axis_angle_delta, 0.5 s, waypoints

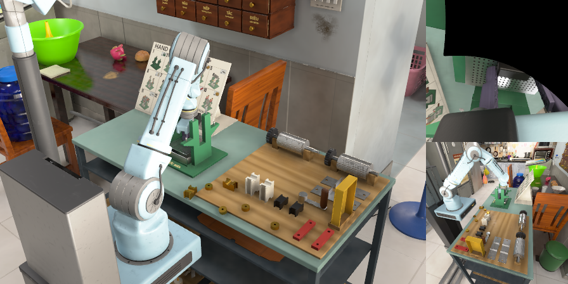R 511 237 73, 0 1 -100, -91 -42 0, 41. Base. Camera -564 -817 955, 64 56 -52, 65 -76 -3

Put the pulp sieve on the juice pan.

position: 0.1 0.0 -1.3; gripper: 3.1
